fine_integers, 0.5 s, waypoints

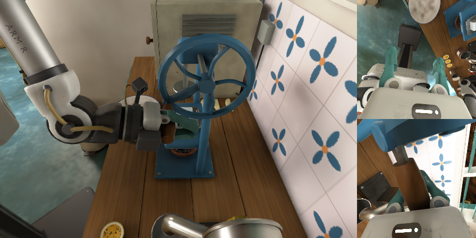R 390 -510 338, 78 -56 -27, 20 -19 96, 2. L 442 -29 495, 0 0 -100, 0 -100 0, 72. Camera 199 -675 605, 50 52 -69, 72 -70 0
38977,-50994,33813,17106,8361,6836,184,44249,-2891,49523,31400,7,17,7200

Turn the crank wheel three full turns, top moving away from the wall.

44645,-56206,29713,16962,8335,6856,4195,44476,-3159,49459,31421,0,-13,7200
